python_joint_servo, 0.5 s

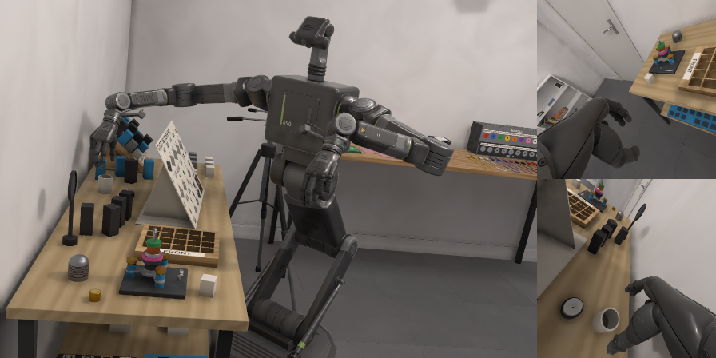R joints 46 72 -48 73 100 -55 -38, 492 -507 118, 0 1 -100, 89 45 0, 92, tips 15 -7 125, 24 101 126, 7 101 125, -10 40 66, -21 39 60. L joints 62 71 -55 121 55 -80 57, 451 325 223, 0 0 -100, -98 -18 0, 45, tips 15 -17 124, 24 -76 125, 6 -77 125, -10 -40 66, -21 -39 59. Torso joints 331. Base. Camera 1768 1084 690, -79 -55 -27, -60 79 14
right.servo_j([0.806, 1.260, -0.830, 1.278, 1.750, -0.953, -0.658])
right.gripper.move(0.092)
right.move_thumb(0.015, -0.007, 0.125)
right.move_index(0.024, 0.101, 0.126)
right.move_middle(0.007, 0.101, 0.125)
right.move_ring(-0.010, 0.040, 0.066)
right.move_little(-0.021, 0.039, 0.060)
left.servo_j([1.074, 1.233, -0.953, 2.116, 0.955, -1.405, 0.996])
left.gripper.move(0.045)
left.move_thumb(0.015, -0.017, 0.124)
left.move_index(0.024, -0.076, 0.125)
left.move_middle(0.006, -0.077, 0.125)
left.move_ring(-0.010, -0.040, 0.066)
left.move_little(-0.021, -0.039, 0.059)
torso.move(0.331)
base.move(0.000, 0.000, 0.000)

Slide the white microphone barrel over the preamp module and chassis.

right.servo_j([0.743, 1.229, -0.837, 1.248, 1.744, -0.872, -0.679])
right.move_thumb(0.015, -0.006, 0.125)
